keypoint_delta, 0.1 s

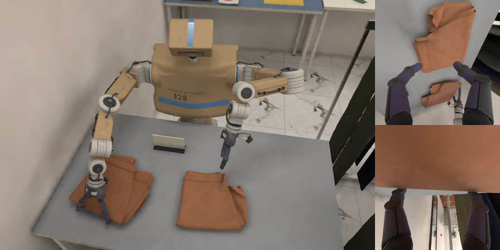R -440 1135 536, -21 85 -48, 92 0 -39, 126, tips 0 -74 146, 0 74 147. L 105 1001 706, -24 92 -31, -10 -34 -93, 66, tips 0 42 146, 0 -41 147. Base. Camera 1177, -3 74 67, 100 4 0

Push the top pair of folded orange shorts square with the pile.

R503500506501500496504500503t500500500i500500500 L500500500499498496500501504t500500500i500500500 B500500500
